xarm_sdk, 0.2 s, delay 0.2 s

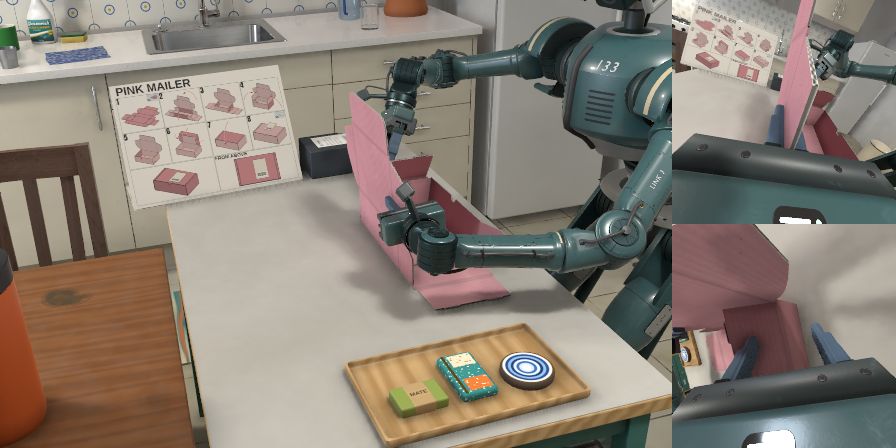R 512 -151 921, 42 37 -83, 0 -91 -41, 73. L 579 101 941, 1 -100 0, -100 -1 9, 3. Base. Camera 999 1309 1515, -22 -87 -43, -96 27 -4
right.set_servo_cartesian([512.4, -150.8, 920.7, -153.7, -22.8, -10.7])
right.set_gripper_position(564)
left.set_servo_cartesian([578.7, 101.4, 941.1, 89.2, -85.0, 1.3])
left.set_gripper_position(20)
base.move(0.0, 0.0, 0.0)

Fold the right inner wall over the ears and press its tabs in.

right.set_servo_cartesian([512.0, -112.3, 878.2, -155.3, -23.8, -10.1])
right.set_gripper_position(552)
left.set_servo_cartesian([578.7, 99.6, 937.1, 89.8, -84.8, 0.6])
left.set_gripper_position(0)
base.move(0.0, -0.1, 0.0)
